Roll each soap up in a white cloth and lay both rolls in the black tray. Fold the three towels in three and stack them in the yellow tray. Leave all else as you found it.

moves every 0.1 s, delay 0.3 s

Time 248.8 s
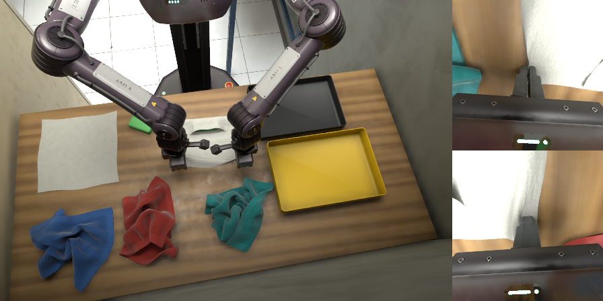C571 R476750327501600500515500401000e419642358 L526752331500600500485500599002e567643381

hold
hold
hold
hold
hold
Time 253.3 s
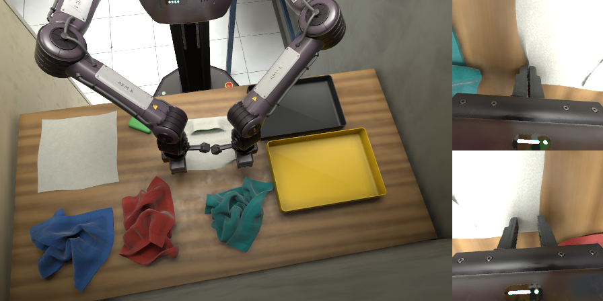C571 R476750325500600500515500401030e420643358 L526752331500600500485500599002e567643381

R500500501
R500501501
R500503501
R500503500
R500502500
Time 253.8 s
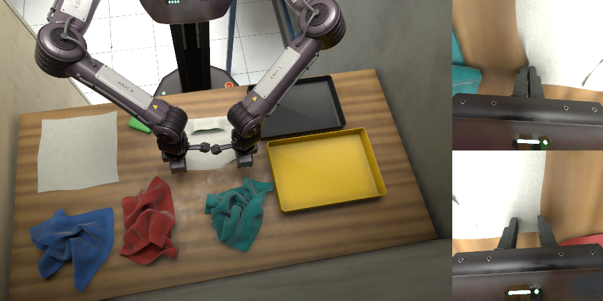C571 R476750325500600500515500401030e420643358 L526752331500600500485500599002e567643381

R500501501
hold
R500500501
hold
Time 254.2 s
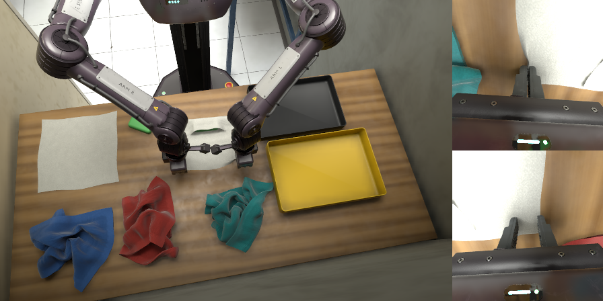C571 R476752325500600500515500401030e421644358 L526752331500600500485500599002e567643381

hold
hold
R500500501
R500501501
R500502501
hold
hold
R500502501500500500497
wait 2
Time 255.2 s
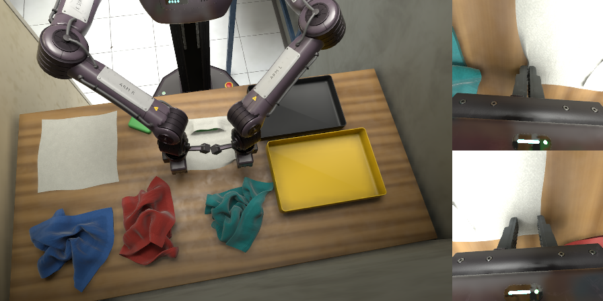C571 R476752325500600500515500401030e421644358 L526752331500600500485500599002e567643381

hold
hold
R499502501501500500497
hold
R499502502500500500497
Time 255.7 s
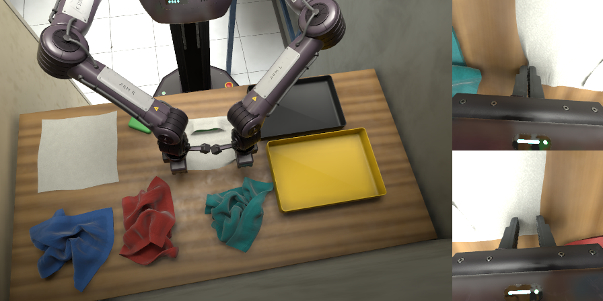C571 R476752325500600500515500401027e421644358 L526752331500600500485500599002e567643381

hold
R499502502500500500497
hold
R500503502500500501497
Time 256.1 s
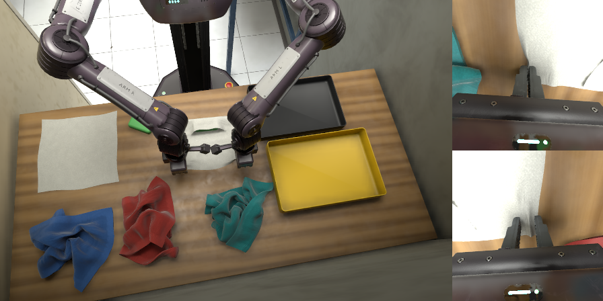C571 R476752325500600500515500401021e421644358 L526752331500600500485500599002e567643381

hold
R499502502501500500497
hold
R499503501500500500497
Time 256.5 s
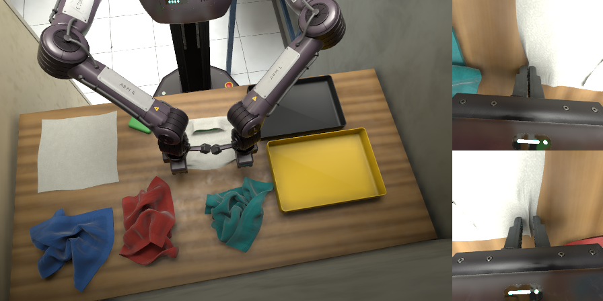C571 R476752325499600500515500401016e421644358 L526752331500600500485500599002e567643381

hold
R499503502500500500497
hold
R499503502501500500497
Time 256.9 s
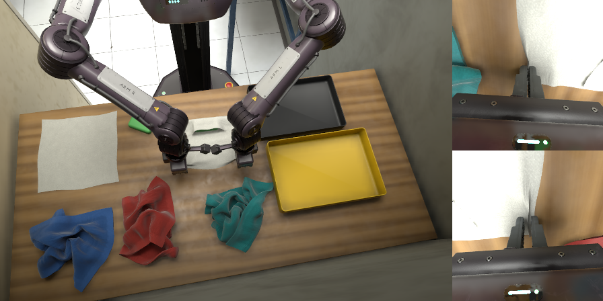C571 R476752325500600500515500401011e421644358 L526752331500600500485500599002e567643381

hold
hold
hold
hold
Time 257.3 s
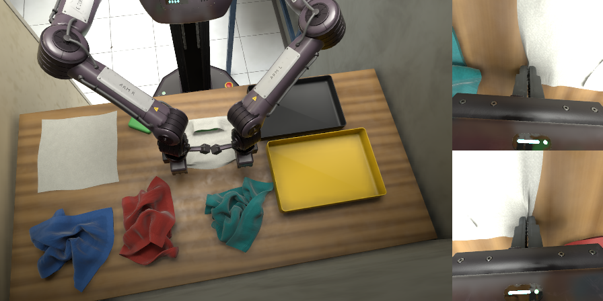C571 R476752325500600500515500401002e421644358 L526752331500600500485500599002e567643381

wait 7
R499502502
hold
hold
hold
hold
hold
R499500503 L500500503
R498498505499500500500 L500497504
R498493506498500500500 L500491505499500499500
R497487507498500500500 L500485506498501499500
R496483509497500500500 L500482507497501500500
R497482510497500500500 L500481508496500500500
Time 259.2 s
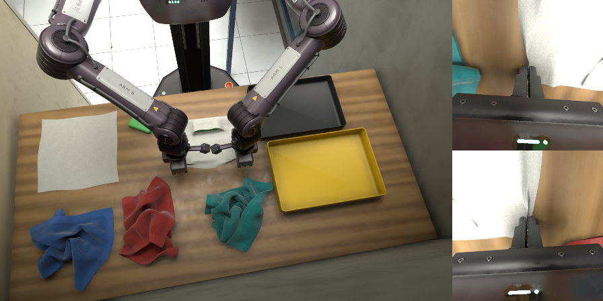C571 R476752326500600499515499401002e419643358 L526751331500600500485500599002e568642381

R498482509497500499500 L500480509496500499500
R498483509496500499500 L499480509497500499500
R497484509496500500500 L498481510496500499500
R497484510496500500500 L498483512496500499500
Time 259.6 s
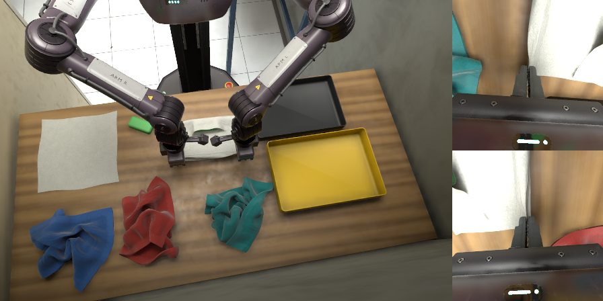C571 R475744329500600495515495401002e414639360 L526744334500600495485505599002e573637385

R498485512495500499500 L498484514496500499500e506489507
R498486513495500499500 L498484514495500499500e507489508
R497487514495500499500 L498485515495500499500e507491508
R497488515495500499500 L498487516495500499500e505492507
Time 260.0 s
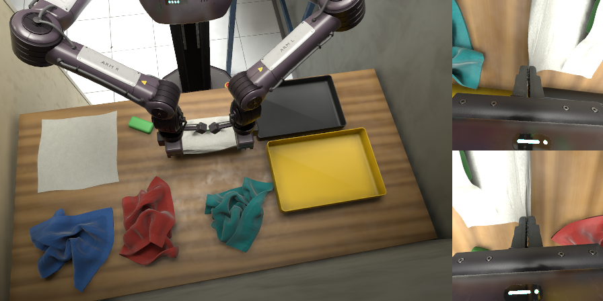C571 R474738333501599490515490402002e411635361 L525736338502599490486511598002e576633387

R497489515495500500500 L497489517495500499500
R497491516496500500500e497492503 L497490518496500499500
R497493517496500499500e497494503 L497492519496500499500
R497494518496500499500e497495503 L497493520496499499500
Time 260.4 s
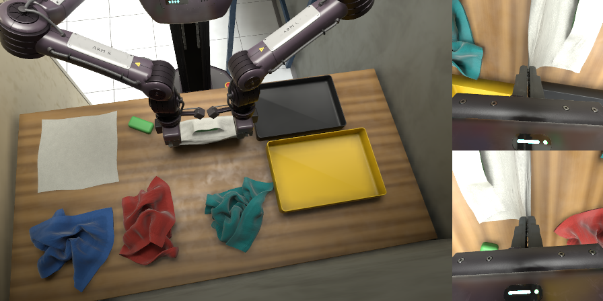C571 R473732339503598481515480403002e405631363 L525729345503598481486520597002e580628392

R497494518495500499500 L497494520496500499500
R496496518495500500500 L497495520495500499500
R496497518496500500500 L497497520495500499500
R497499518496500499500 L497499520496500499500
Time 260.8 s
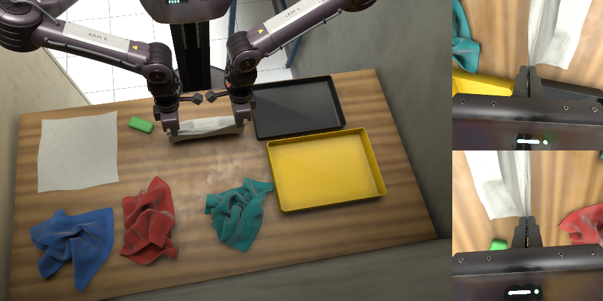C571 R472729346504597475515475404002e404629365 L523726352504597475486525596002e582626394

R497501517495500499500 L496502520496500499500
R496503517495500500500 L496504520496500499500
R497505518495500500500 L497505520495500499500
R497506518495500499500 L497506520495500499500e491499492
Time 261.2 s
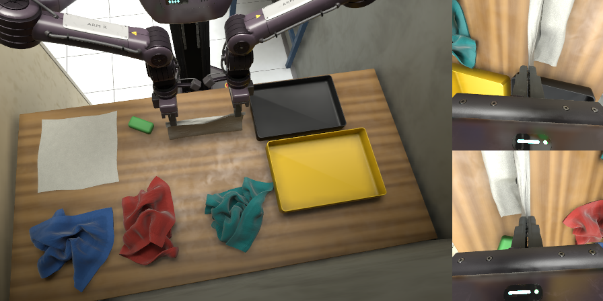C571 R471728353505595468514468406002e404628365 L522725361505595468486532594002e582625395

R497507516496500499500 L497508519496500499500
R497509515496500499500 L497510517496500499500
R497511514495500500500 L497512516496500499500
R498512513495500500500 L497513515495500499500
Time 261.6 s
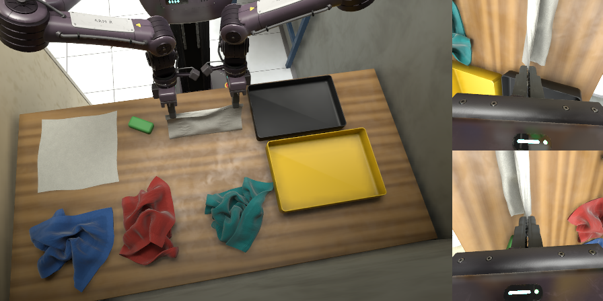C571 R470730361506592460514460410002e409629363 L521728370506592460487540591002e577625391

R499512512496500499500 L498515513495500499500
R498513512496500499500e525509496 L498516512496500499500
R499515510496500500500e533504498 L497517510496500499500e473515484
R500516508496500500500e536504500 L497518509496500499500e467511485
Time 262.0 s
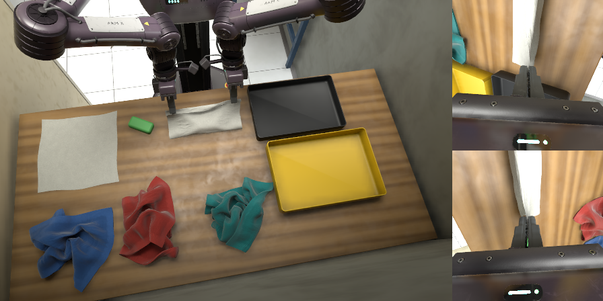C571 R469735367507589454514453413002e419633360 L520734377507589454487546588002e568630384

R501516506496501499500e531509500 L498519507496500499500e464509487
R500516504496500499500 L498519504496500499500e467513489
R500516503496500499500 L498517503496500499500
R500514502496500500500 L499514502497500499500
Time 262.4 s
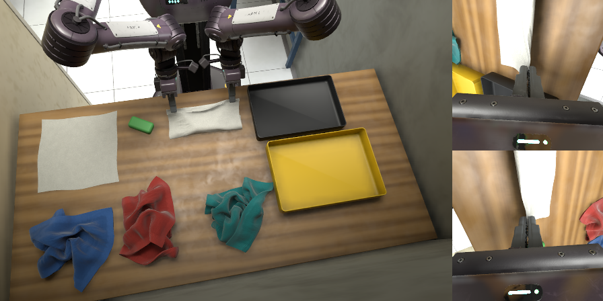C571 R469741370507586449513449415002e431635359 L519740380508586449488551585002e557634379

R500510501 L499510501498500500500
R500505500498500500500 L500506501498500500500
R500502501 L500502501
hold
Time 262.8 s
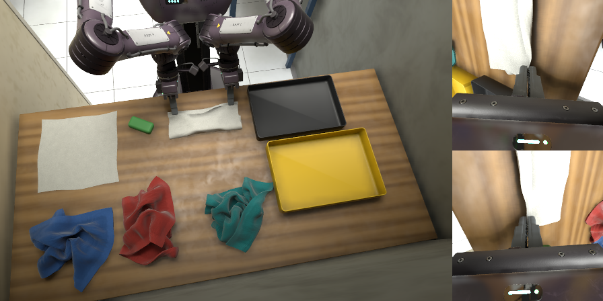C571 R469749371508582444513443418002e442643359 L518749381509583444488556582002e544643375

hold
hold
R500499501500500500520 L500500501500500500520
hold
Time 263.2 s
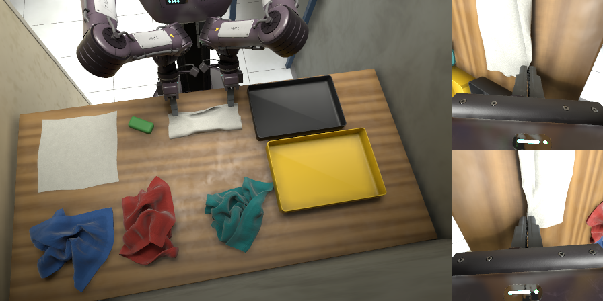C571 R469750371508582443513443419002e443644359 L518750381509582443488557581002e543644375

L499499502
R500500502 L499499502
hold
hold
hold
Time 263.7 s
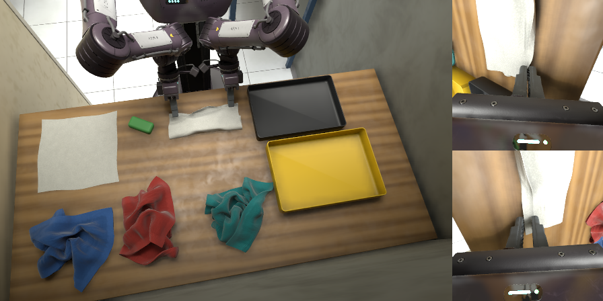C571 R469749370508581442513442420020e443644359 L518750381508582443488557581012e543644375

hold
hold
Le513508501
Le520515501
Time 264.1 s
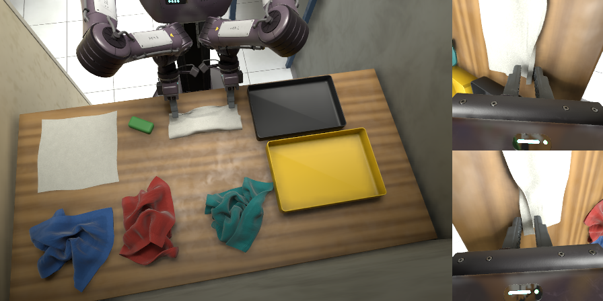C571 R469749370508581442512442420020e443644359 L518749380509581443488558581021e543644375

Le522517502
R499502506502500500500 L499501505
R499501507 L499500506502499500500e503496502
R499498510503500500500e498493500 L499498509503499500500e500492501
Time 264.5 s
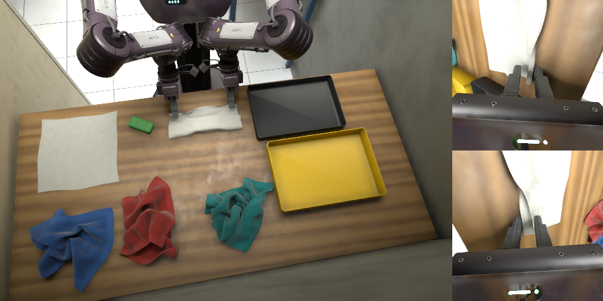C571 R469749370508581442512442420020e443644360 L518749380509581443488558581021e549648375

R499496512504500501500e499488501 L498496511503500501500
R499494510504500501500e499485502 L498494509503500501500
R499495509503500501500e500485502 L499494507503500500500
R499496507503500500500e498490501 L499495506502500500500e508499503
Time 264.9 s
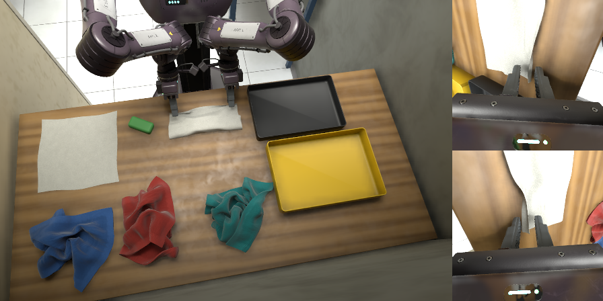C571 R469749373508583445512444418022e443642360 L518749383508583445487555582022e549647375

R500497504 L499497504e509503502
L498499503501500500500e508505501
Le505501501
hold
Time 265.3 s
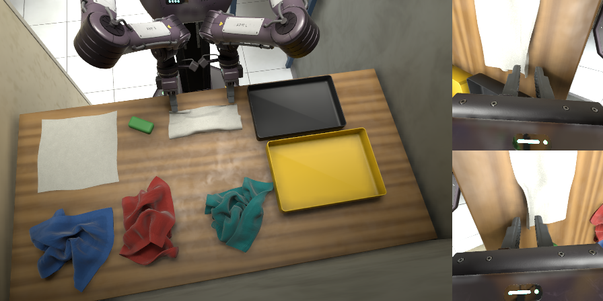C571 R469747375508585448512448416022e444638361 L518747385508585448487552584022e551646376

hold
R499499500501500501540 L501499499501500500540e510493503
R500497498503500501540 L501497497503500501540e519486506
R501494494505500501540 L501494493507500501540e535479513
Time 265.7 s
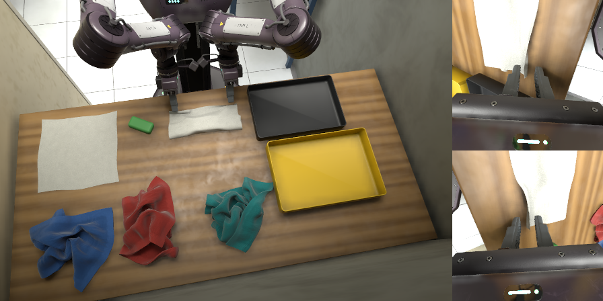C571 R469747375508585449512448416022e444637361 L518747385508585449487552585022e552647376

R501493491507500501540 L501492489510500502540
R502491488509500501540e448489499 L502491486512500503530
R503491487511499501540e444497501 L502492485513500502500
R502494486512499500500e449499504 L501493484512500502500
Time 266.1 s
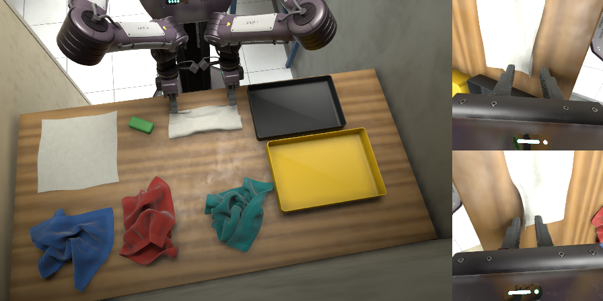C571 R469745372506589455513455412030e432632360 L519745382507590457486543589055e565639381

R502497486512499498500 L501496485512500503500
R503499487512499496500 L502500486511500503500
R504502488513499495500 L503502486510500502500
R503504489514498495500e471512506 L502503487510500501500
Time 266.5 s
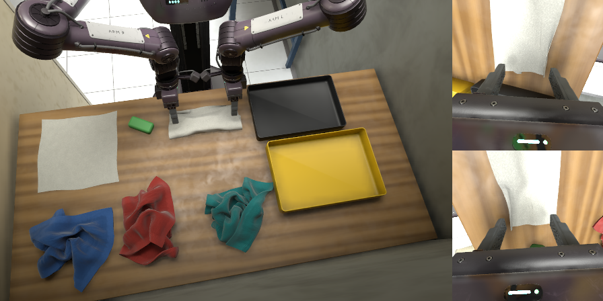C571 R470742366507596472514471405070e411631362 L519742374504597476485525596070e579635389

R502504489513498495500e475520504 L502504487509500501500
R502503489511499495500 L502504488508500501500
R502503491510499496500 L502503490507500501500
R502501494507499497500 L501502494505500501500
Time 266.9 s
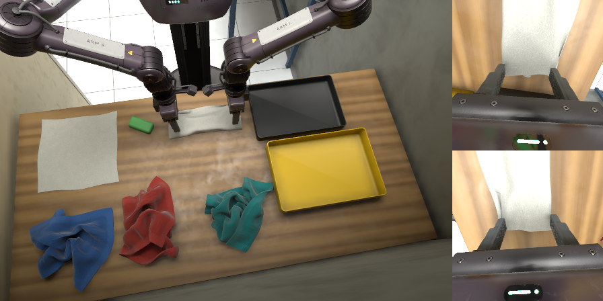C571 R472744360515598492515490402070e398636365 L520743368501600491485509598070e580636390

R501500498504500498500 L501501497503500501500
R501500500
hold
hold
